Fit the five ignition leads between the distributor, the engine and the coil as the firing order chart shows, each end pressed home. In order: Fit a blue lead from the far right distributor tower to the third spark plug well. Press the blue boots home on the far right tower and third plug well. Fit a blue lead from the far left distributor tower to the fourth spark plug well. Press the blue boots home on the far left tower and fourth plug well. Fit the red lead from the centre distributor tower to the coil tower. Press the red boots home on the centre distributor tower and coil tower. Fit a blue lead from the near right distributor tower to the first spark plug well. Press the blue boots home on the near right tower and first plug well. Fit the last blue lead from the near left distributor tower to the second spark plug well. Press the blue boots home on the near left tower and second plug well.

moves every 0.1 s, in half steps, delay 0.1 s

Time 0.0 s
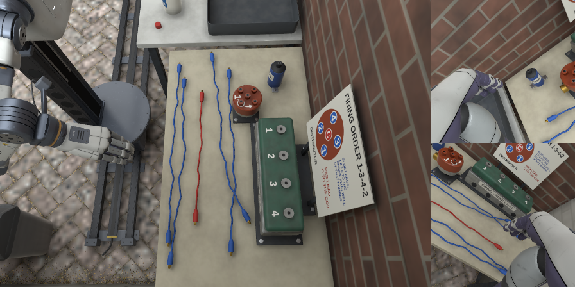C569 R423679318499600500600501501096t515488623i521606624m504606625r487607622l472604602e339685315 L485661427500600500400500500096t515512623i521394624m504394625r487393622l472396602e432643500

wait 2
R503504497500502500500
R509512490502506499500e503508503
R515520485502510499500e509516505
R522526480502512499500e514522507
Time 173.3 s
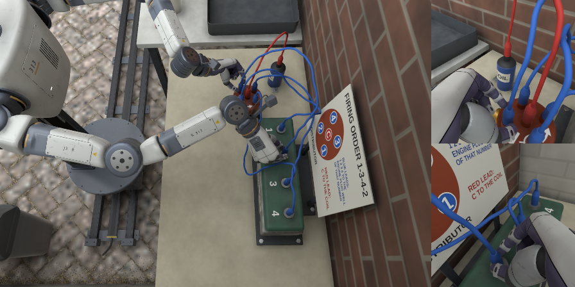C569 R542721329561578513521500402004t515533625i517558627m507545563r490542556l478541551e431694317 L511724392551579465443500418014t515474624i515433625m507457574r490460566l479461560e433677460

hold
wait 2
R499520498510500498500
R497524497518500492500
R497528497517500493500
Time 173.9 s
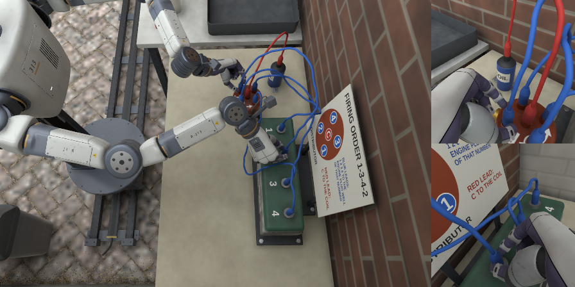C569 R542721328564575517521504402004t515533625i517558627m507545563r490542556l478541551e430696314 L511724392551579465443500418014t515474624i515433625m507457574r490460566l479461560e433677460

R500530500
hold
R503526503
R503520501
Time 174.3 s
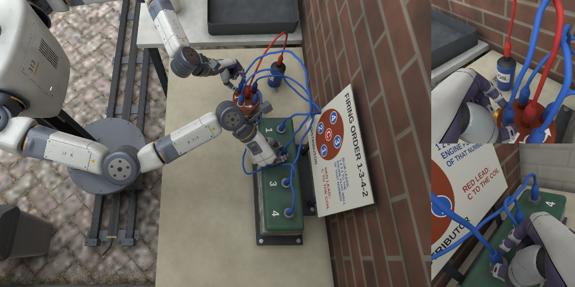C569 R541721328566573519521507403004t516533625i517558627m507545563r490542556l478541551e429697313 L511723392551579465443500418014t515474624i515433625m507457574r490460566l479461560e433677460

R503514501
R503508501
R503502501r500501499
R503500501t502522492i503477490m500500502r500500501l500500501
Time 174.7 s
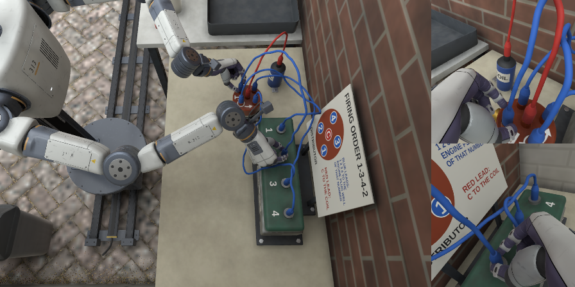C569 R542721328565574519521507403004t515533625i517558627m507545563r490542556l478541551e429697313 L511724392551579465443500418014t515474624i515433625m507457574r490460566l479461560e433677460

R501500502499500503500t501507497i500495496m500499507r500499504l501498505
R501500502t500496500i498507499r500498509
R501498502t501494500i499509499m499499509l501498506
R500496500498500501500t501494500i499509500m499500507
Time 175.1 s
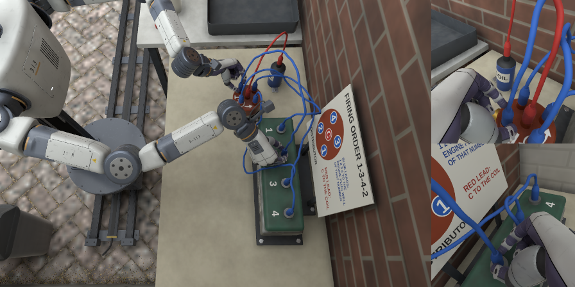C569 R542721328564575519521507402009t515530624i515563625m507543570r490540564l479539557e429696314 L511724392551579465443500418014t515474624i515433625m507457574r490460566l479461560e433677460

R499494498496500502500i499505500r500500502l500500503
R502490499494500502500t500499500i499503500
R503484501493500505500r500500501
R503482503492500506500
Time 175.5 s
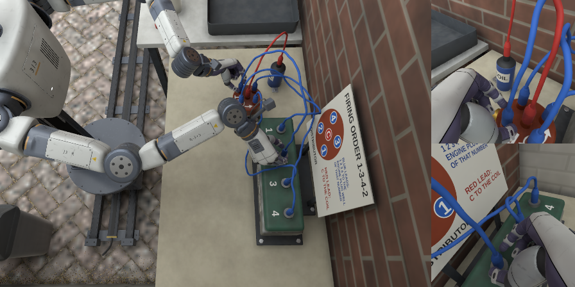C569 R542719328562576516521504402015t515526624i515568625m506544575r490540566l479539559e430695315 L511724392551579465443500418014t515474624i515433625m507457574r490460566l479461560e433677460

R503482501492500506500m500500499
R501488502i500499500
R500496500496500502500
R499500498
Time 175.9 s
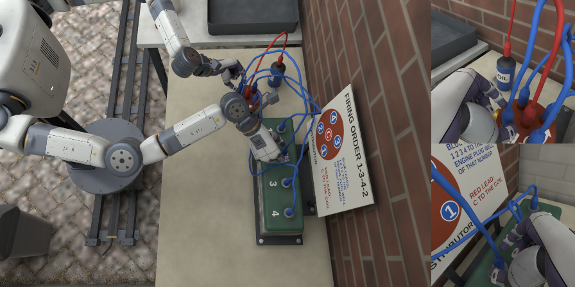C569 R542717329560579513521500402014t515526625i515568625m506544574r490540566l479539560e431692317 L511724392551579465443500418014t515474624i515433625m507457574r490460566l479461560e433677460

Ri500499500
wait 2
R502500499
R503500501t500506500i500495500
hold
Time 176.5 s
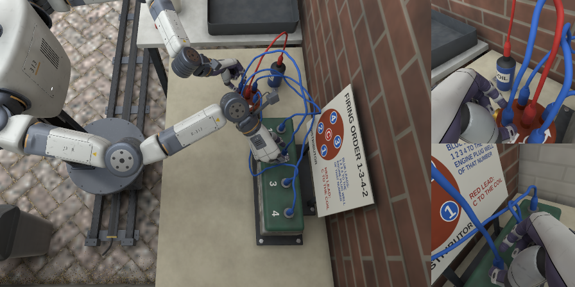C569 R542717328560579513521500402012t515527625i515566625m506543574r490540566l479539560e431692317 L511724392551579465443500418014t515474624i515433625m507457574r490460566l479461560e433677460

hold
R500500500t500505500i501495500
Rt500505500i501495500
Rt500505500i501495500
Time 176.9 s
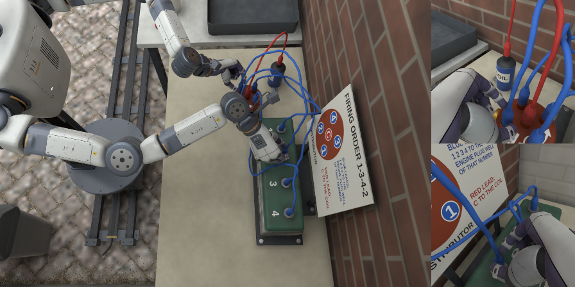C569 R542717329560579513521500402003t515534625i516560626m506543574r490540566l479539560e431692318 L511724392551579465443500418014t515474624i515433625m507457574r490460566l479461560e433677460

Rt500502499i500498499
Rt501514495i502486495m500500499r500500498l500500499
Rt502525490i504475490m500500497r500500497l500500497
Rt503532485i506469485l501500497
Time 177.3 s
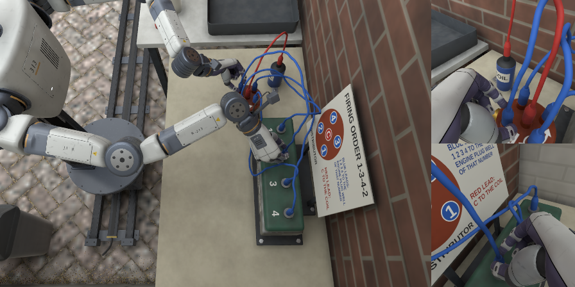C569 R542717329560579513521500402000t516536624i516558625m506543573r490540564l479539558e431692318 L511724392551579465443500418014t515474624i515433625m507457574r490460566l479461560e433677460

Rm500500497r500500497
R502504499m500500497r500500497l501501498
R503508501m500500497l500500498
R503514501m500500497r500500497l500500498
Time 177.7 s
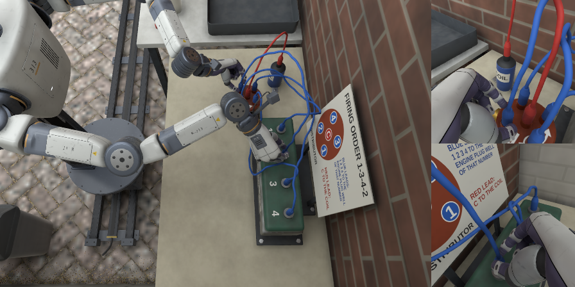C569 R542717328561578513521500402000t516536624i516557625m506544569r490540561l479540555e431692318 L511724392551579465443500418014t515474624i515433625m507457574r490460566l479461560e433677460

R501520502m500500497l500500498
R501524502m500500497r500500497l500501498
R503528501
Rm500500497r499501498l500501498
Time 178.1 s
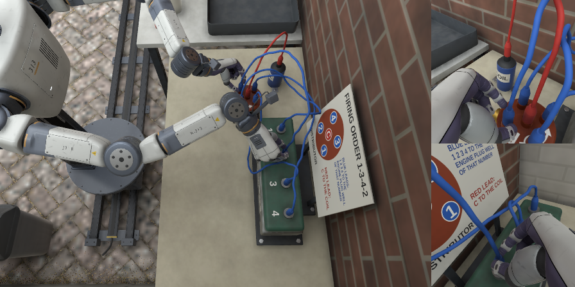C569 R542717329562578513521499402000t516536624i516558625m506544566r491540558l479540553e431693318 L511723392551579465443500418014t515474624i515433625m507457574r490460566l479461560e433677460

hold
hold
Rm500501499r500501499l500501499
hold
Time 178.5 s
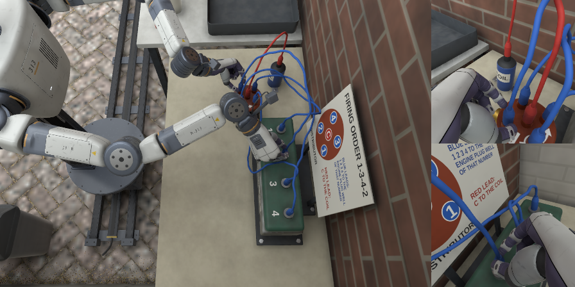C569 R542717329562578513521499402000t516536624i516558625m506544563r490541557l478541551e431693318 L511724392551579465443500418014t515474624i515433625m507457574r490460566l479461560e433677460

hold
Rr500502499
hold
hold
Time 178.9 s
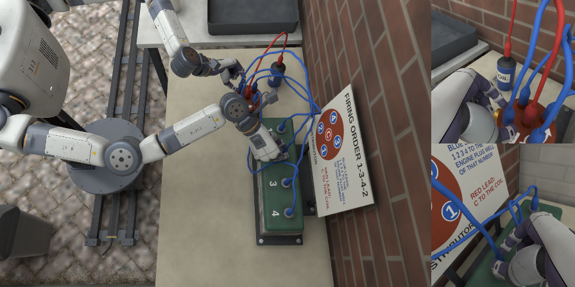C569 R542717329562578513521499402000t516536624i516558625m506545563r490543556l478542551e431693318 L511723392551579465443500418014t515474624i515433625m507457574r490460566l479461560e433677460

hold
R503530501
R503532501
R504538500e498504501
R504546500
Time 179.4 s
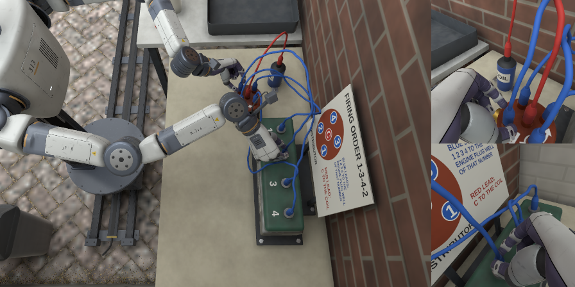C569 R542717329562577513521499402000t516536624i516558625m506545563r490543556l478542551e431693318 L511723392551579465443500418014t515474624i515433625m507457574r490460566l479461560e433677460

R504552500
R504556500
R504556500
hold
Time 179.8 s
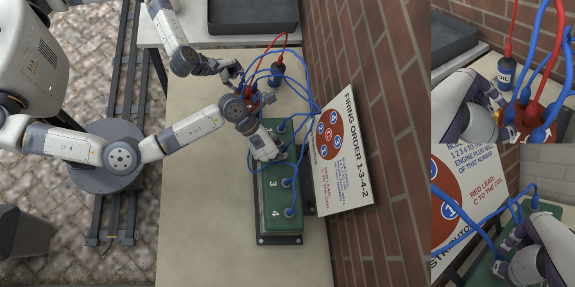C569 R542719329563577512521499402000t518537624i516558625m506545563r490543556l478542551e431693317 L510723392551579465443500418014t515474624i515433625m507457574r490460566l479461560e433677460

hold
hold
hold
R503538503
R503530501
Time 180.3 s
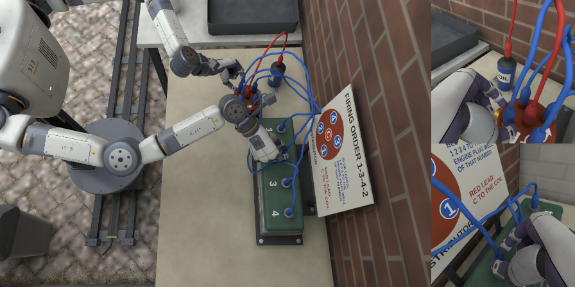C569 R542719329563577512521499402000t518537624i516558626m506545563r490543556l478542551e431693317 L510723392551579465443500418014t515474624i515433625m507457574r490460566l479461560e433677460

R502522499t501529487i505471486
R500514500
R500512500t500521492i503479491m500500502r500499502l500499501
R500512500t498504498i500495497m500500504r500497506l501499503
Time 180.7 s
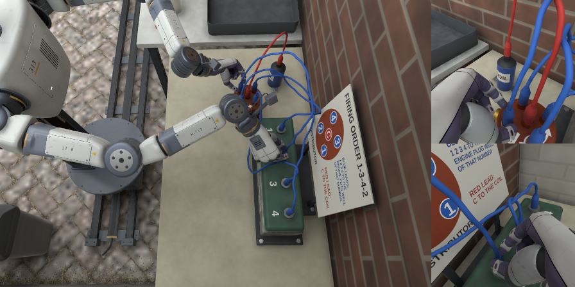C569 R542718329561578513521499402000t517537624i516558626m506545563r490543556l478542551e431693317 L511724392551579465443500418014t515474624i515433625m507457574r490460566l479461560e433677460

R499516498t498493500i499506500m500498508r500498507l501498507
R499522498t497491500i498507500m500499509r500499505l500499504
R499520498t497491500i498507500m500500508
Rm500500505r500500502l500500502
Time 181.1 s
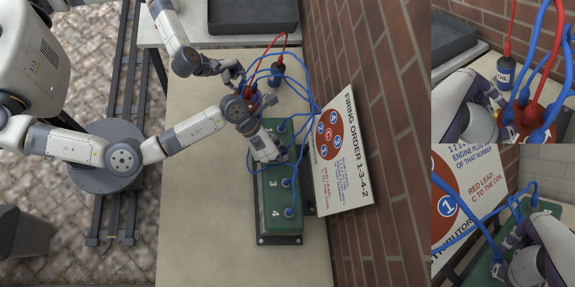C569 R542721328560579513521500402009t515530624i515564625m506543572r490541563l478540556e431694317 L511724392551579465443500418014t515474624i515433625m507457574r490460566l479461560e433677460

R500500500t500499500i500501500m500501504r500500502
Rt500506500i500496500m500500501r500499503l501499503
Rt501505500m500500499
Rt501505500i501495500
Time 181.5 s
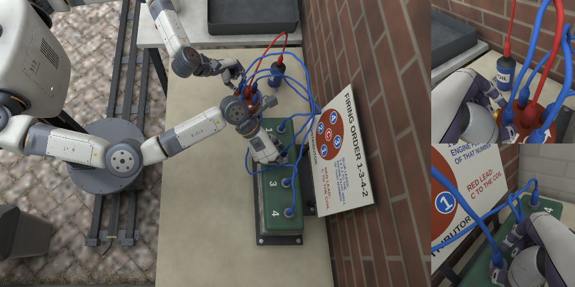C569 R542721328560579513521500402010t515529624i515564625m507544576r490540565l479539559e431694317 L511724392551579465443500418014t515474624i515433625m507457574r490460566l479461560e433677460

Rt500504500i500496500
Ri500496500
Rt501504499i501495499
Rt502516495i503483494m500500497r500501498l500501498
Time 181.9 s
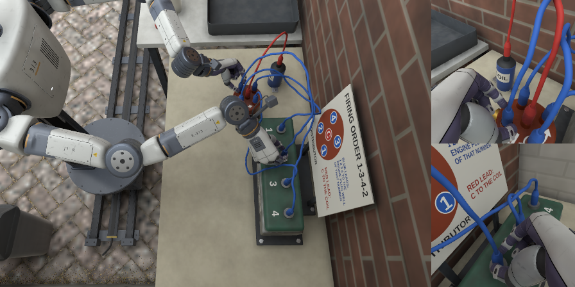C569 R542721328560579513521500402003t515533624i516560625m507543573r490540565l479539558e431694317 L511724392551579465443500418014t515474624i515433625m507457574r490460566l479461560e433677460

Rt503526490i505474489r500500497l501500497
Rt503528488i505472487m500500497r500500497l501500497
R500498500m500500497r500500497l501500497
R500496500m500500497r500500497
R500494500m500500497r500500497l500500498
Rm500500497r500500497l500500498
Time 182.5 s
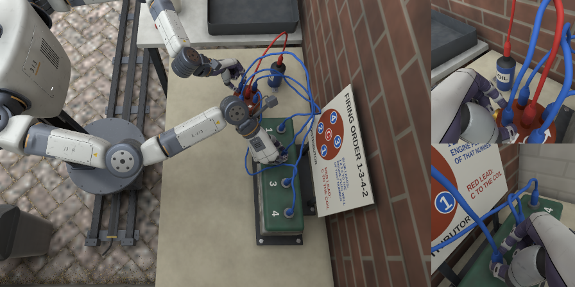C569 R542721328560579513521500402002t515534624i516559625m507543569r490540561l479539555e431694317 L511724392551579465443500418014t515474624i515433625m507457574r490460566l479461560e433677460

hold
R498494501t504528488i505472487m500500497r500501497l500501498
hold
Rm500500497
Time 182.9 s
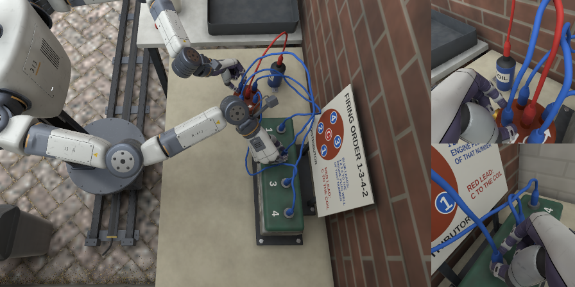C569 R542721328560579513521500402002t515534624i516559625m507544565r491541557l479540552e431694317 L512724392551579465443500418014t515474624i515433625m507457574r490460566l479461560e433677460

Rm500501498r499501499l500501499
hold
Rt503525490i505475489
Rt502512496i502487495m499500503r500500502l501499503
R496492500t501498499i500502499m499499504r500499506l500499504 L496498502
R496488500t500492500i499507500m500499509l501498507 L496494502
R488484498i500507500l500499505 L492488506t500497500i500502500
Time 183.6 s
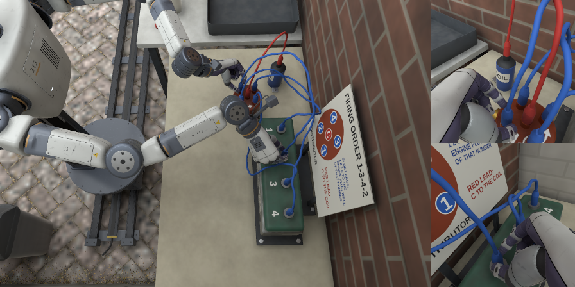C569 R542720328560579513521500402005t514533624i515561625m506544567r490541561l478540555e431693316 L511724392551579465443500418014t515474624i515433625m507457574r490460566l479461560e433676460

R481486497t500494501m500500505r500500502l500499504 L483486511t501491498i501508498m500500498r500500498l500500498e498486516
R470482495t501498500i500502500m499500503r500500502 L474482522t501496499i501503499m500499500r499500500l500500499
R458466493m499501503r500500502 L466474527t500502501i500498501l500500501
R446452494t500498500i499502500r500500502 L458460535t500508501i499493501r500500501l500500501
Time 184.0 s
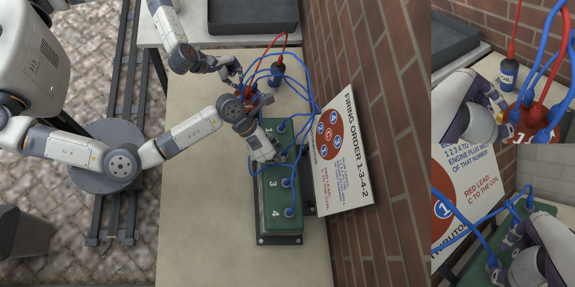C569 R537716328561579513521500402014t515526624i515567625m506543574r490540564l478539560e429694310 L507721395551579465443500418006t515468623i516437624m507457574r490460565l479461559e431674466

R438440497m500501500 L453444537i499495501e484468550
R434436497t500496500i500503500m500500499r500500501e486490450 L451436538t500506500i500495500e480460552
R432436498t500497500e485486452 L450436536i500497500e479460548
R427440496t500496500i500504500e483488455 L447438533t500504500i500495500
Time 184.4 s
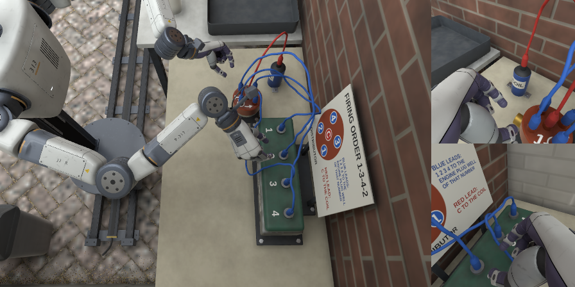C569 R525704327561578513521500402019t515523624i515570625m506544575r490540566l478539560e426693300 L498709403551579465443500418018t515477624i515430625m507456574r490460566l479461560e427666476

R422446495e483492459 L440442527
R423454493t500496500i500504500e482494462 L436452522t500504500i500496500
R430464492e481498465 L438460517
R439476493t500497500i500503500e483498470 L447472513t500503500i500498500
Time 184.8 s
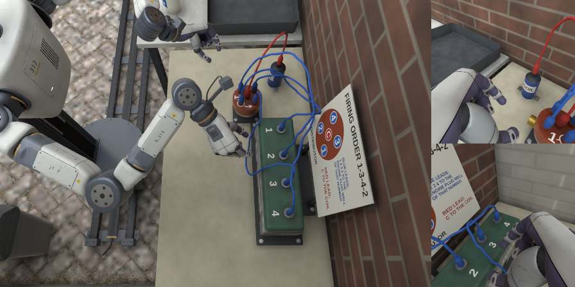C569 R509693326561578513521500402025t515520624i515574625m506544574r490540566l478539560e422692291 L485698408551579465443500418024t515480624i515425625m507456574r490460566l479461560e423661484

R449484493 L454482510
R464490496 L466490506t500502500i500499500
R475496497 L476494504i500499500
R487498499 L487496501
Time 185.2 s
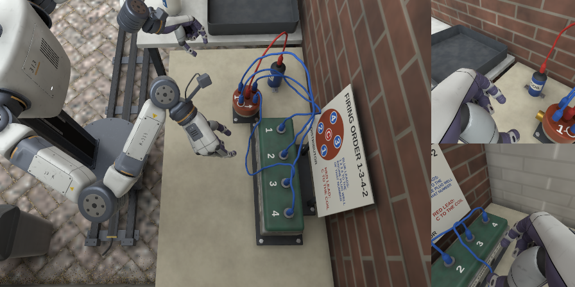C569 R499690325561579513521500402028t515517624i515576625m506544574r490540566l478539560e419692288 L476694410551579465443500418028t515483624i515424625m507456574r490460566l479461560e421659487

hold
hold
R500500500
hold
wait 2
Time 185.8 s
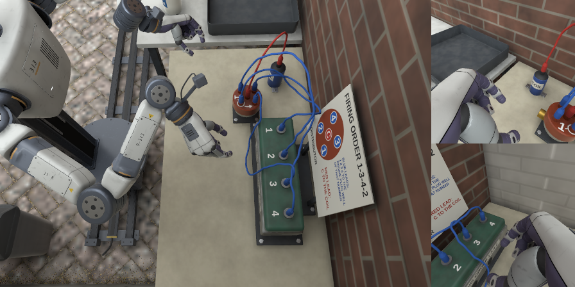C569 R498689325560579513521500402028t515517624i515576625m506544574r490540566l478539560e419692287 L475694410551579465443500418028t515483624i515424625m507456574r490460566l479461560e421659487

L497500499
hold
hold
hold
hold
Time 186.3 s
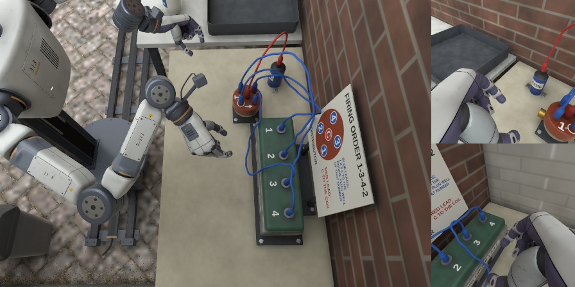C569 R498689325560579513521500402028t515517624i515576625m506544574r490540566l478539560e419692287 L475694410551579465443500418028t515483624i515424625m507456574r490460566l479461560e421659487

hold
hold
hold
hold
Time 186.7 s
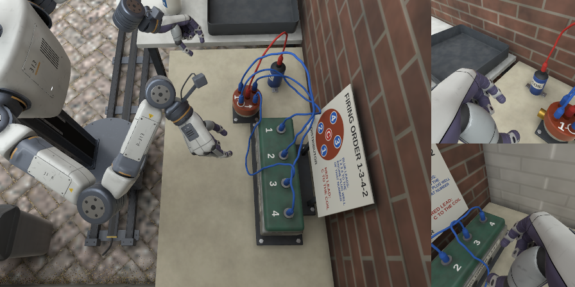C569 R498689325560579513521500402028t515517624i515576625m506544574r490540566l478539560e419692287 L475694410551579465443500418028t515483624i515424625m507456574r490460566l479461560e421659487

hold
hold
hold
hold
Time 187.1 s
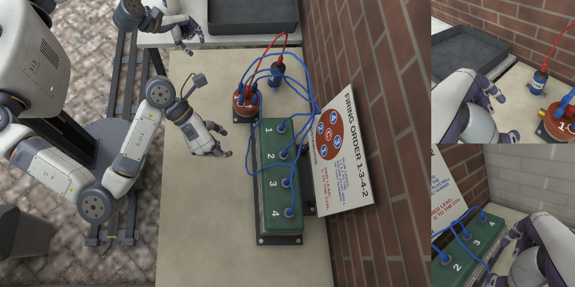C569 R498689325560579513521500402028t515517624i515576625m506544574r490540566l478539560e419692287 L475694410551579465443500418028t515483624i515424625m507456574r490460566l479461560e421659487

done
